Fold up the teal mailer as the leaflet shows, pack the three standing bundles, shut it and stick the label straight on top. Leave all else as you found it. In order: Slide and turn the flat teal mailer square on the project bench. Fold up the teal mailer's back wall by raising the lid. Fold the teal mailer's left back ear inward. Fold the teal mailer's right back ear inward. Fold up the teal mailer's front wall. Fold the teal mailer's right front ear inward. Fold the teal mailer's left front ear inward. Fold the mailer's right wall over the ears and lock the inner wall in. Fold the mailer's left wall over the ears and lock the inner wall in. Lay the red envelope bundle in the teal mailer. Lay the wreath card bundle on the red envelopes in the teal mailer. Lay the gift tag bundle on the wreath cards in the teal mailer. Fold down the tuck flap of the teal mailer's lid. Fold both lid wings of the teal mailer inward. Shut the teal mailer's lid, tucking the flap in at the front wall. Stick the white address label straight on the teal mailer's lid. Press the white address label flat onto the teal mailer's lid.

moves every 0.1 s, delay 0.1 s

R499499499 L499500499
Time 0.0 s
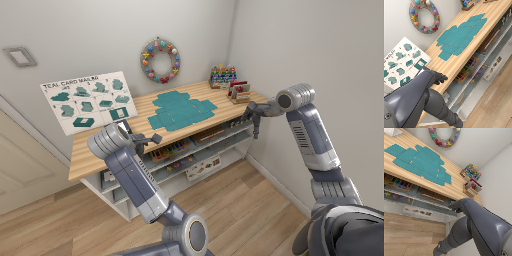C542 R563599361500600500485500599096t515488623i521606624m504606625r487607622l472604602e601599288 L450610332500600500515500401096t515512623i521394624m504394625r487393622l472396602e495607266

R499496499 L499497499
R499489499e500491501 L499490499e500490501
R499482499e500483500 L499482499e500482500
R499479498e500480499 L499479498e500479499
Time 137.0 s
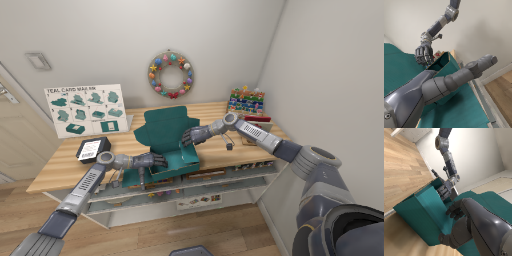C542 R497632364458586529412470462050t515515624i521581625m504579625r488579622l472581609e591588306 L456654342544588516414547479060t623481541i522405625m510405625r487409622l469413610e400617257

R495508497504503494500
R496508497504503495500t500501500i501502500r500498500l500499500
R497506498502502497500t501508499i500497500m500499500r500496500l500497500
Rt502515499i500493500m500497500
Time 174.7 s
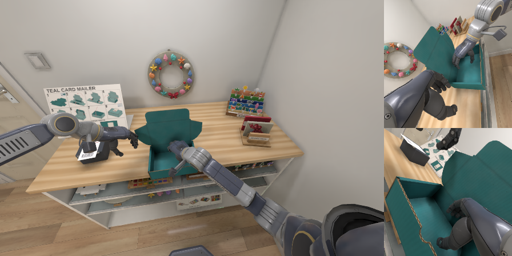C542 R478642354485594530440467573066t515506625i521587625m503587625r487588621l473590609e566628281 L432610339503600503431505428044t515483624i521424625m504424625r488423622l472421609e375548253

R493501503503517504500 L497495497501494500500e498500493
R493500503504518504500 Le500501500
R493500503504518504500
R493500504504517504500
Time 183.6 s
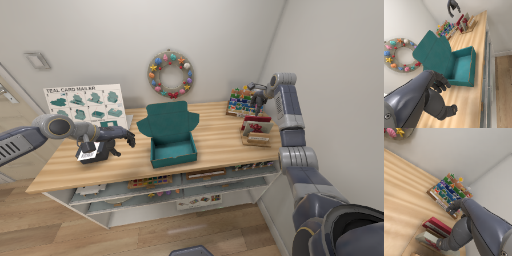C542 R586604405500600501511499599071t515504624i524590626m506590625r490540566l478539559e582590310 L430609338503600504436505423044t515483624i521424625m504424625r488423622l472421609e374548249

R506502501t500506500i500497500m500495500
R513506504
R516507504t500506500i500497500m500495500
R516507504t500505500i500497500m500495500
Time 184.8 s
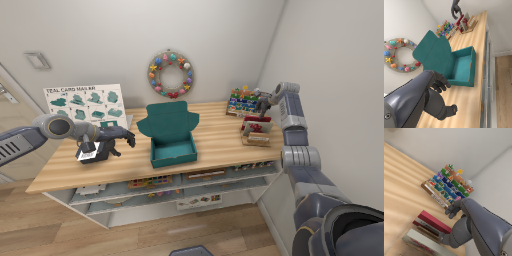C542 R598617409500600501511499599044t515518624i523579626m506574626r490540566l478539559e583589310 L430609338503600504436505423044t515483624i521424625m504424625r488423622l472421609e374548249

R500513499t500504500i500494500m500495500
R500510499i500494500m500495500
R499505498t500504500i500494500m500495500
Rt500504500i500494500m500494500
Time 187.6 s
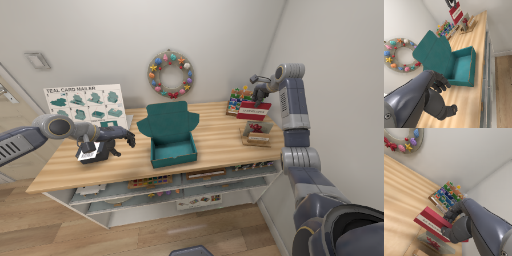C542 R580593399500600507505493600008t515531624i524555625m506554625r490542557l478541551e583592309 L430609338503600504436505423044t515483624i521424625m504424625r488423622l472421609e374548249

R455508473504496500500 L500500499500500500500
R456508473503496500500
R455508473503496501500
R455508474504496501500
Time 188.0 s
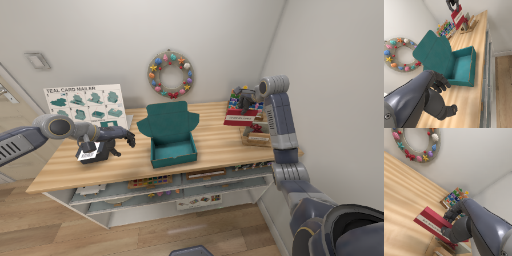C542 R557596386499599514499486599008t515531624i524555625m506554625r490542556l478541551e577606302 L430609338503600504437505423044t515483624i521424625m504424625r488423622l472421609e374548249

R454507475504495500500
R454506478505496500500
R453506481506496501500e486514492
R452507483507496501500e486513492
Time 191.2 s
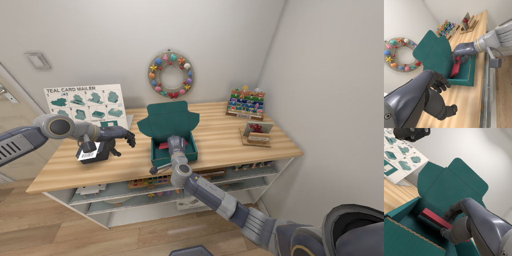C542 R475634365486576564484435574014t515528625i524557625m506556625r490542556l478541551e554632276 L430609338503600504437505423044t515483624i521424625m504424625r488423622l472421609e374548250

R500507499487500497500t500480499i500521500m500522500r500499504l500499503
R501508500486500497500t500471498i500526500m500524500r500500505l501498506
R501509501486500497500t500473498i500521500m500521500r500500504l500499504e497491519
R500509501487500497500t500484499r500500504l500500503e497490519
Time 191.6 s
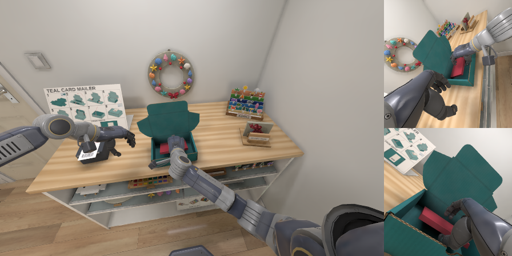C542 R475638364490588547481452586054t515509624i524578626m506578626r490542560l478540554e552629282 L430609338503600504437505423044t515483624i521424625m504424625r488423622l472421609e374548250

R501509502488500498500t503495500r500500502l500500502
R501508501488500498500t502501501r500500502
R501507500489500498500t499507501
R501506499491500498500t498509501r500499501l501500501
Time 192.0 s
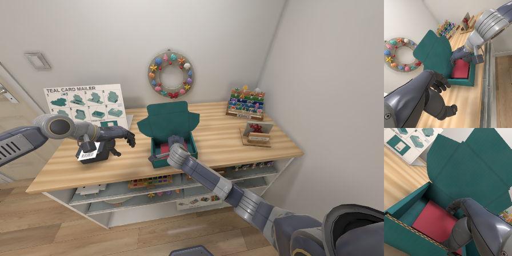C542 R475643364494596529480471593081t517494623i524590625m506590626r490542564l478540558e550625289 L430609338503600504437505423044t515483624i521424625m504424625r488423622l472421609e374548249

R501504499493500498500r500499501
R501500498494500499500
R501484498498500500500r500499501l500499501
R503468498501500500500
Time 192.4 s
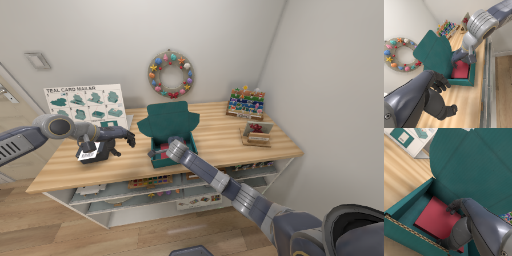C542 R475645364496598517479483596073t515502624i524590625m506590626r490541565l479540559e548623292 L430609338503600504437505423044t515483624i521424625m504424625r488423622l472421609e374548249

R508459498502500500500
R516459497e506492511
R527462497e512493509
R537466497499501500500
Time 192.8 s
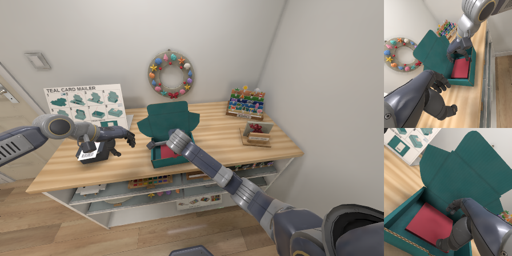C542 R478629363496598519479481596073t515503624i524590625m506590626r490540566l478539560e549620297 L431609338503600504437505423044t515483624i521424625m504424625r488423622l472421609e374548249

R544473500497503500500
R548479504497505500500
R549484507497506500500
R550487508496506499500
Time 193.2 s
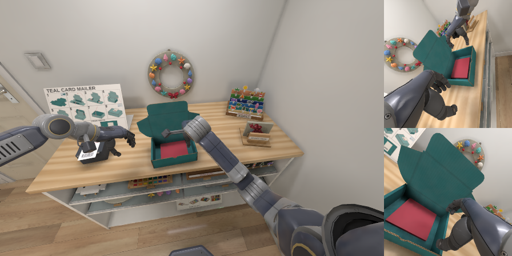C542 R499616364497599516484484597073t515503624i524590625m506590626r490540566l478539560e557619297 L430609338503600504437505423044t515483624i521424625m504424625r488423622l472421609e374548249

R550487509496506499500e519494503
R550488510497506499500e519493503
R551489511497506499500e518493502
R550490513497506500500e517493503
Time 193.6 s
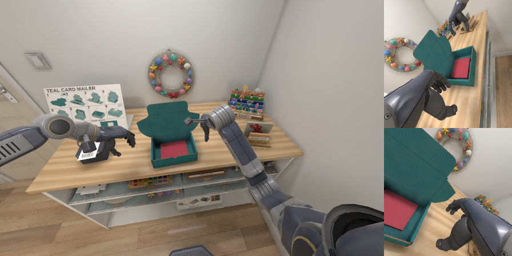C542 R518611367499599511492489599073t515503624i524590625m506590626r490540566l478539560e563617298 L430609338503600504437505423044t515483624i521424625m504424625r488423622l472421609e374548249

R549492515497505500500e517492503
R549494517498505500500e517491503
R549495518498504500500
R548496519498504500500
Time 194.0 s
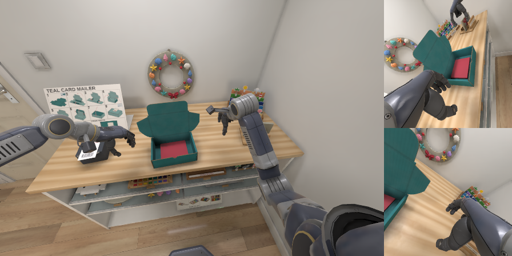C542 R540608374500600507500493600073t515503624i524590625m506590626r490540566l478539560e571613299 L430609338503600504437505423044t515483624i521424625m504424625r488423622l472421609e374548249

R547496520499504500500
R547496521499503500500
R547497521499503500500
R548497520499504500500
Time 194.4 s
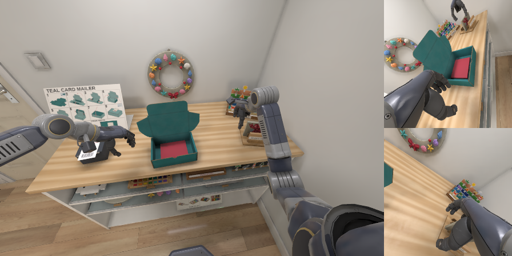C542 R561606383500600504505496600073t515503624i524590625m506590626r490540566l478539560e577608301 L430608338503600504437505423044t515483624i521424625m504424625r488423622l472421609e374548249

R548496520499504499500
R544496519499503499500
R527498511
R508499503500501500500
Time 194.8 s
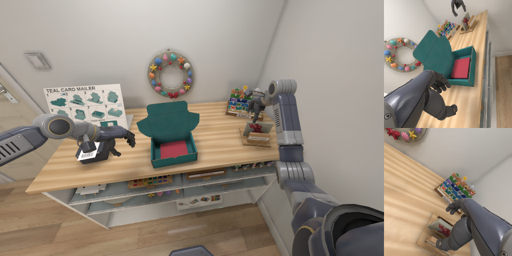C542 R581605393500600501510499599073t515503624i524590625m506590626r490540566l478539560e583600304 L430608338503600504437505423044t515483624i521424625m504424625r488423622l472421609e374548249

hold
hold
hold
hold
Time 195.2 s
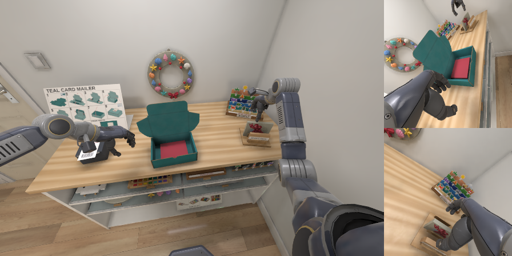C542 R584605394500600501511499599073t515503624i524590625m506590626r490540566l478539560e583599304 L430608338503600504437505423044t515483624i521424625m504424625r488423622l472421609e374548249

R506502500t500505500i500495500m500495500
R512504502e506497498
R515505502i500495500m500495500
R515506502t500504500i500495500m500495500
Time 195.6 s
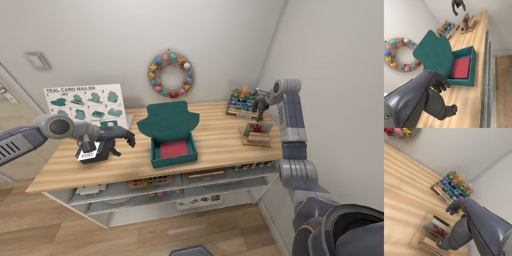C542 R586606394500600501511499599066t515506624i524587625m506587626r490540566l478539560e584599304 L430608338503600504437505423044t515483624i521424625m504424625r488423622l472421609e374548249

R514506502t500504500i500495500m500495500
R514506502t500504500i500495500m500495500
R514506502t500504500i500495500m500495500
R512508502t500504500i500495500m500495500
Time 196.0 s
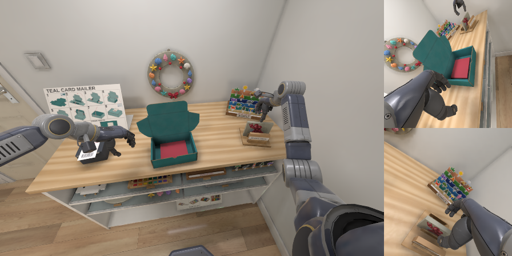C542 R592609396500600501511499599056t515510624i524581625m506581626r490540566l478539560e586598303 L430609338503600504437505423044t515483624i521424625m504424625r488423622l472421609e374548249

R510510501t500504500i500495500m500495500
R507513500t500504500i500495500m500494500
R503514500t500504500i500495500m500494500
R500515499t500504500i500495500m500494500
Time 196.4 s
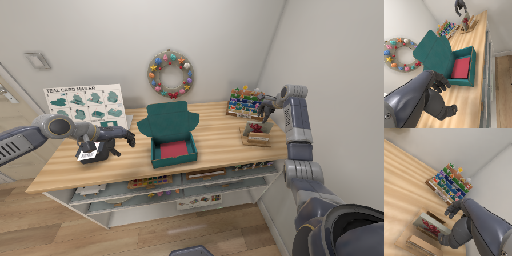C542 R597614397500600501511499599045t515515624i524575625m506575626r490540566l478539560e586599302 L430608338503600504437505423044t515483624i521424625m504424625r488423622l472421609e374548249

R500515499t500504500i500495500m500494500
R500515498t500505500i500495500m500494500
R500513499t500505500i500495500m500494500
R500510499t500505500i500495500m500494500
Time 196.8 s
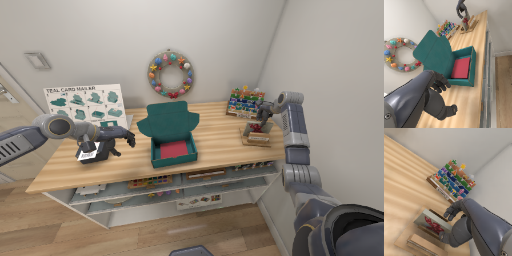C542 R597621397500600501511499599033t515520624i524569625m506567626r490540566l478539560e585602301 L430609338503600504437505423044t515483624i521424625m504424625r488423622l472421609e374548249

R499505499t500505500i500495500m500494500
Rt500505500i500495500m500494500
Rt500505500i500495500m500494500
R500499499t500505500i500494500m500494500
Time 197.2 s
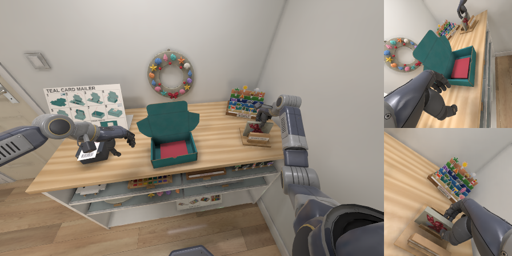C542 R597624397500600501511499599020t515526625i524562626m506560626r490540566l478539560e585603300 L430608338503600504437505423044t515483624i521424625m504424625r488423622l472421609e374548249

Rt500505500i500494500m500494500
Rt499503500i500494500m500499500
Rt499500500i500494500m500499499
Rt500506499i499498499m500496498
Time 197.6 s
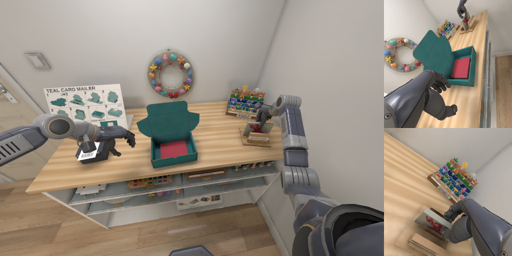C542 R597624397500600501511499599012t515529625i524556626m506555627r490540566l478539560e585603300 L430608338503600504437505423044t515483624i521424625m504424625r488423622l472421609e374548249

Rt501513497i498496498m500492497r500500498l500501498
Rt502520494i498494497m499491496r500500497l501500497
Rt502521493i498492496m499490495l501501497
Ri498491496m499489495r500500497l501501497
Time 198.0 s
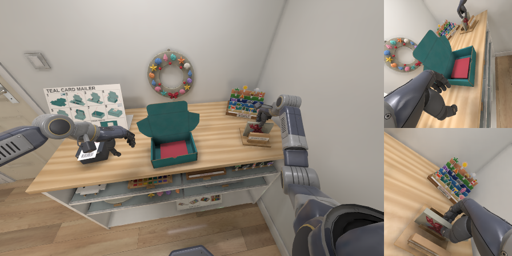C542 R597624397500600501511499599009t515531625i524555626m506554626r490540564l479539557e585603300 L430609338503600504437505423044t515483624i521424625m504424625r488423622l472421609e374548249

R500498498r500500497
R500491498l500500498
R500482499r500500497l500500498
R500470499
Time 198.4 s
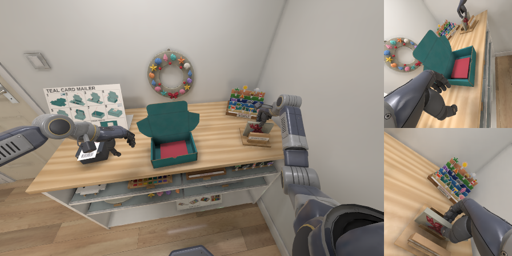C542 R597622397500600501511499599009t515531625i523555625m507554626r490540561l479540555e585602301 L430609338503600504437505423044t515483624i521424625m504424625r488423622l472421609e374548249

R499462499r500501497l500501498
R499454499
R497451498
R488455494501499500500r500501499l500501498e504480508
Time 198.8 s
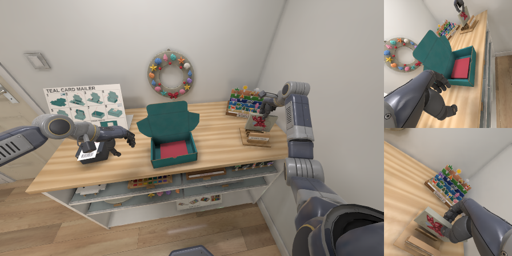C542 R597607397500600501511499599009t516531625i523555625m507554626r490541558l478541553e587596304 L430608338503600504437505423044t515483624i521424625m504424625r488423622l472421609e374548249

R476464489502497500500
R464482485503496500500
R455497482504496500500t501520494i499491497r499501499
R452506480504496501500
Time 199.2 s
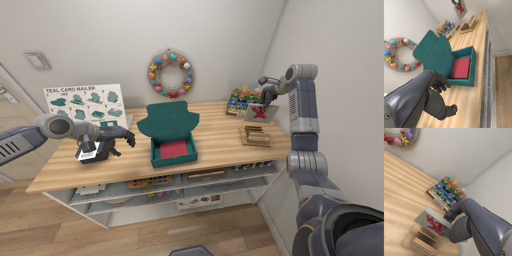C542 R587592393500600504508496600009t516531625i523555625m507554626r490542557l478542551e587592306 L430608338503600504437505423044t515483624i521424625m504424625r488423622l472421609e374548249

R452507480504496501500
R453508481504495500500
R453507481504495500500
R453507481504496501500e487517492
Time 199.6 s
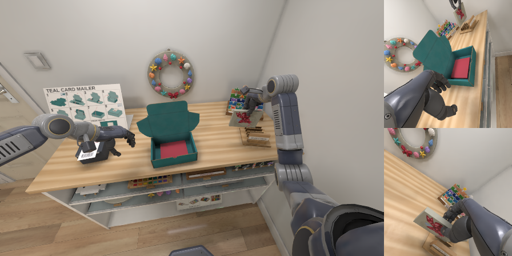C542 R563596384500599512500488599009t516531625i525555626m507554626r490542556l478542551e579606302 L430608338503600504437505423044t515483624i521424625m504424625r488423622l472421609e374548249

R452507481504496501500
R452507482505495501500
R452507483505495501500
R452507485506496501500
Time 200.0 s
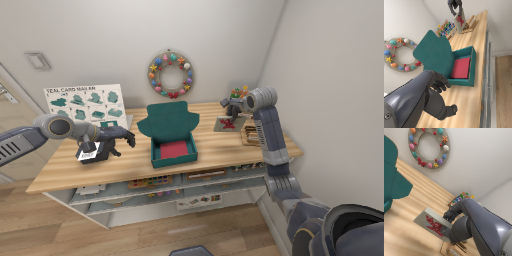C542 R544599378498598518495482598009t516531625i525555626m507554626r490542556l478542551e574612299 L430609338503600504437505423044t515483624i521424625m504424625r488423622l472421609e374548249

R451506487508497501500
R451506488509497501500
R450505489509496501500e485510494
R450505491510496501500e486508494
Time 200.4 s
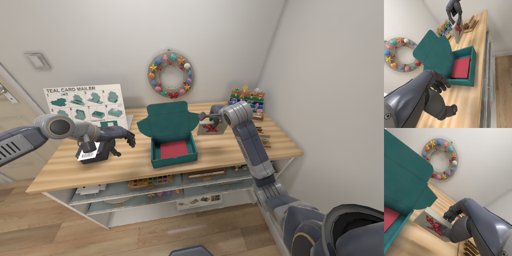C542 R520603372495595531489469594009t516531625i525555626m507554626r490542556l478542551e564619295 L430609338503600504437505423044t515483624i521424625m504424625r488423622l472421609e374548249

R451505491511497502500e484508494
R451506491511497502500
R451506491510497501500
R450506491510497501500
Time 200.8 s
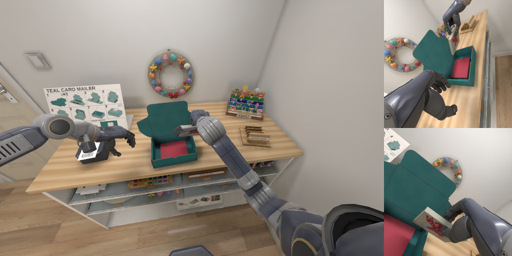C542 R500605369492590543486456589009t516531625i525555626m507554626r490542556l478542551e559622293 L430609338503600504437505423044t515483624i521424625m504424625r488423622l472421609e374548249

R452507491511497502500
R460514493511498502500
R471522494511498502500e496509486
R485529495510499502500e504513479
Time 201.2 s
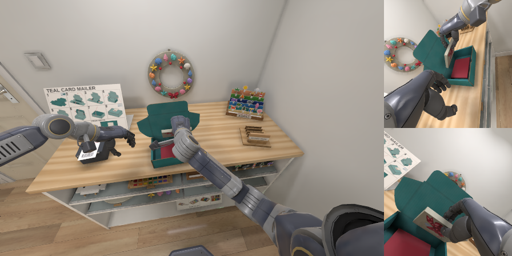C542 R479609367489582556484442580009t516531625i525555626m507554626r490542556l478542551e551624290 L431609338503600504437505423044t515483624i521424625m504424625r488423622l472421609e374548249

R497532497509500502500e507515473
R502531498508500502500e507513473
R502527498507500502500
R501521498506500502500
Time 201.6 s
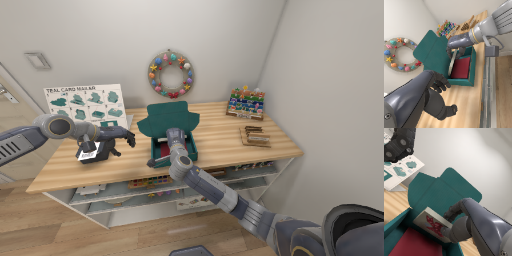C542 R475622366486573567484432571009t516531625i525555626m507554626r490542556l478542551e553630280 L431609338503600504437505423044t515483624i521424625m504424625r488423622l472421609e374548249

R501514499505500501500
R502506499503500501500
R502501499
hold
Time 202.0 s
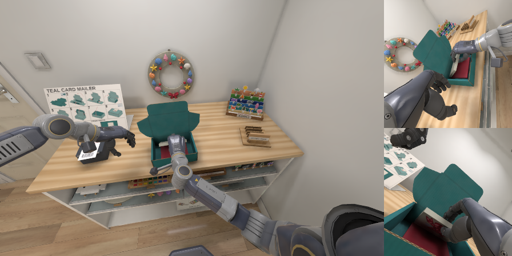C542 R475629366484568572486426566009t516531625i525554626m507554626r490542556l478542551e554633274 L430609338503600504437505423044t515483624i521424625m504424625r488423622l472421609e374548250

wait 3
R502499499
R503499500t502520493
hold
hold
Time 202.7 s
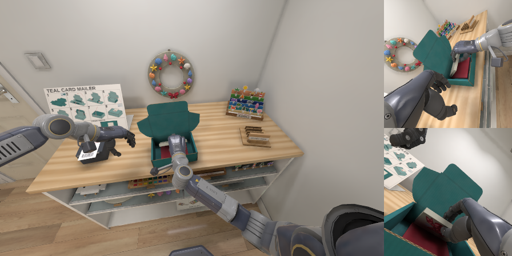C542 R475629366484568572486426566009t515531625i525554625m507554626r490542556l478542551e554633274 L430609338503600504437505423044t515483624i521424625m504424625r488423622l472421609e374548250

R501500499
Rt502515496i498494498m499491496
R501500500498500499500t501505499i499498499m500497499
R501501501496500499500t500499500i500501500m500501500
R501503500492500498500t500498500i500502500m500502500
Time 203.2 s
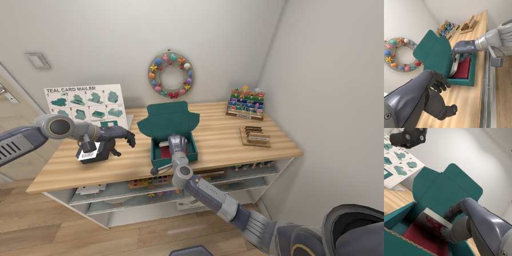C542 R475629366485569571485427567010t516530625i524555626m507554626r490542556l478542551e554633274 L430609338503600504437505423044t515483624i521424625m504424625r488423622l472421609e374548250

R502505499488500498500t500498500i500504500m500504500
R502506499487500497500t500497500i500505500m500505500
R501507499487500497500t499490499i500514500m500515499r500500503l500499504
R500507499487500497500t499481498i500520500m499521499r500499504l500499503
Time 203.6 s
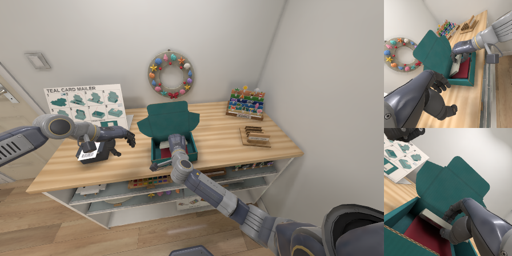C542 R475632365487579560483439577017t516526625i524558625m507558627r490542556l478542551e553631278 L430609338503600504437505423044t515483624i521424625m504424625r488423622l472421609e374548250

R500508500487500497500t500471497i500525500m499525499r500498507l501498506
R501508501487500497500t500470497i499521500m500521500r500499504l500500503
R501509502487500497500t500477497r500501503l500501503
R500509502487500498500t500491499r500500502l500500502
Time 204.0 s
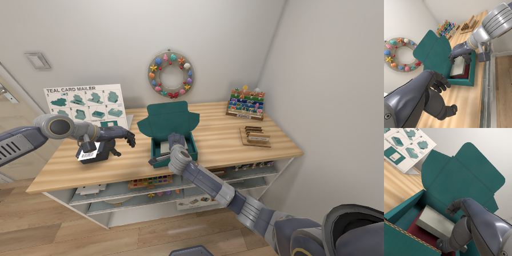C542 R475636365491590543481457588072t515498623i524585626m506585626r490541562l478540556e551628285 L430609338503600504437505423044t515483624i521424625m504424625r488423622l472421609e374548249

R500508501488500498500t500509502r500500502
R501507500489500498500t500514503
R502505499491500498500t500513502r500500501l501500501
R501504498493500498500r500499501l501500501e498493510
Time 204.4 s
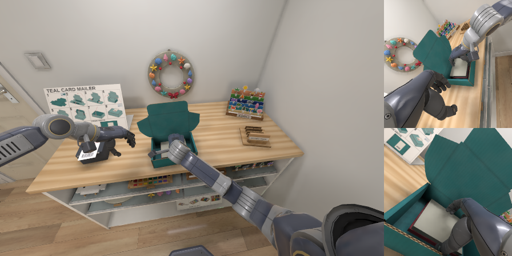C542 R475641365495597525479474594079t515497624i523590626m507591626r490541565l478540558e549624290 L430609338503600504437505423044t515483624i521424625m504424625r488423622l472421609e374548249

R501499498494500499500
R502484498498500500500r500499501l500499501
R504467498502500501500
R514460496
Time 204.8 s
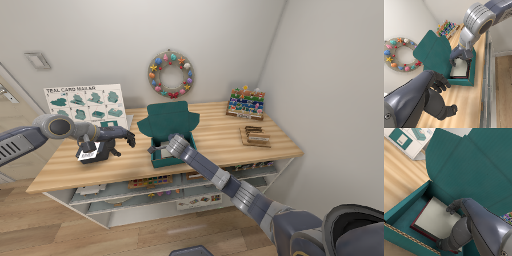C542 R475639364496598517479482596072t515503624i523590626m507591626r490540566l479540559e548622294 L431609338503600504437505423044t515483624i521424625m504424625r488423622l472421609e374548249

R527460495
R537465496499501499500
R543470499498503499500e517495506
R547477503497504500500
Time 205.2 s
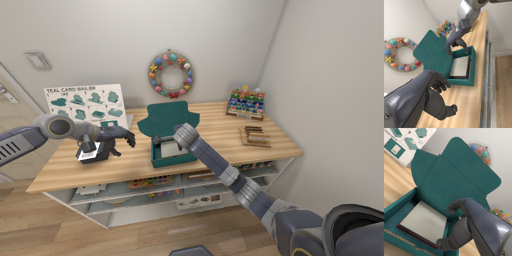C542 R486622363496598519480481596072t515503624i523590626m507591626r490540566l478539560e551620296 L431609338503600504437505423044t515483624i521424625m504424625r488423622l472421609e374548249

R550483506496505500500
R551486508496506499500
R551487509496507499500
R551489509497507499500
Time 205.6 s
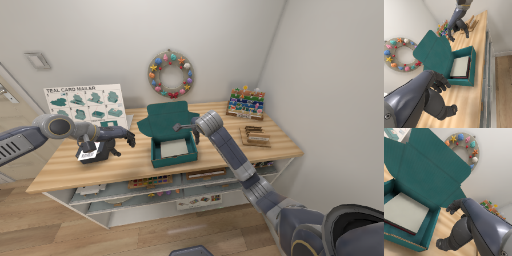C542 R507614365498599514487486598072t515503624i523590626m507591626r490540566l478539560e559618297 L430609338503600504437505423044t515483624i521424625m504424625r488423622l472421609e374548249

R552491509497506499500e520494501
R552493510497506500500
R552496511497506500500
R552500511497505500500
